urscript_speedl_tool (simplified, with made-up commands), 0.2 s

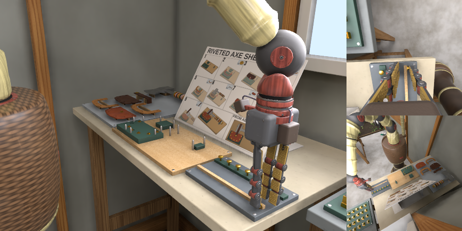R 181 343 534, -1 100 0, -83 -1 -56, 28. Base. Camera 371, 0 32 95, 100 0 0

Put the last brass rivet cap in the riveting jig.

speedl(in_tool([-0.002, -0.007, -0.003, 0.00, 0.00, 0.00]), a=5)
rq_move(202)
set_base([0.000, 0.000, 0.00])
